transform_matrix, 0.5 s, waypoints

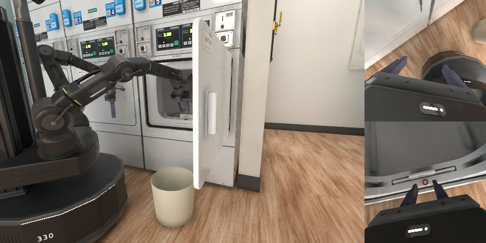R 707 83 511, 35 35 -87, 71 -71 0, 46. L 265 312 487, 0 0 -100, 0 -100 0, 110. Camera 280 -940 685, 36 91 -22, 93 -38 -2
right matrix: 0.614 0.707 0.352 0.707 0.614 -0.708 0.350 0.083 0.496 0.001 -0.868 0.511; gripper: 0.046
left matrix: 1.000 0.000 -0.002 0.265 0.000 -1.000 -0.001 0.312 -0.002 0.001 -1.000 0.487; gripper: 0.110

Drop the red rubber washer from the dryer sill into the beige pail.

right matrix: 0.608 0.713 0.350 0.728 0.615 -0.701 0.360 0.106 0.502 -0.003 -0.865 0.461
left matrix: 1.000 0.000 -0.001 0.265 0.000 -1.000 0.000 0.312 -0.001 0.000 -1.000 0.487
